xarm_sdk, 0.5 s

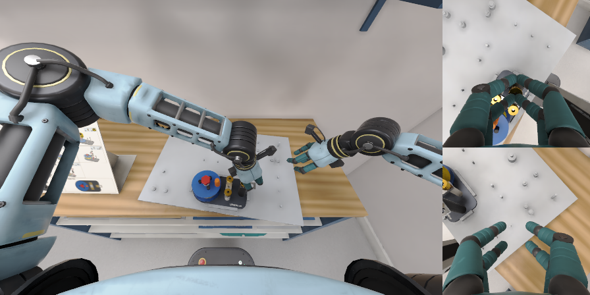R 417 -270 145, 31 30 -90, 68 -73 -1, 30, tips 19 -23 131, 19 23 131, -19 23 131, -19 -23 131. L 351 -94 134, 10 -24 -97, -92 -39 0, 0, tips 18 7 130, 19 -6 130, -19 -8 129, -19 5 129. Base. Head 0 52. Camera 128 -2 582, 62 0 -78, 0 -100 0
right.set_servo_cartesian([416.8, -270.5, 144.8, -179.6, -25.6, 42.8])
right.set_gripper_position(226)
right.move_thumb(18.7, -23.1, 131.4)
right.move_index(18.6, 22.7, 131.3)
right.move_middle(-18.6, 23.5, 130.9)
right.move_ring(-18.6, -23.1, 131.0)
left.set_servo_cartesian([350.7, -93.7, 134.4, -179.9, -15.1, -66.8])
left.set_gripper_position(0)
left.move_thumb(18.5, 6.8, 130.3)
left.move_index(18.6, -6.1, 130.2)
left.move_middle(-18.6, -8.1, 129.3)
left.move_ring(-18.6, 4.5, 129.3)
base.move(0.0, 0.0, 0.0)
head.move(0.1, 51.5)

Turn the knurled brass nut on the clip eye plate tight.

right.set_servo_cartesian([417.0, -270.6, 144.7, -179.6, -25.6, 42.8])
right.set_gripper_position(230)
right.move_thumb(18.7, -23.5, 131.5)
right.move_index(18.6, 23.1, 131.3)
right.move_middle(-18.6, 23.6, 130.8)
right.move_ring(-18.6, -22.9, 131.1)
left.set_servo_cartesian([335.4, -90.8, 129.9, -179.9, -15.4, -134.4])
left.move_thumb(18.5, 4.4, 129.4)
left.move_index(18.6, -2.3, 128.5)
left.move_middle(-18.6, -6.6, 129.3)
left.move_ring(-18.6, 3.4, 128.5)
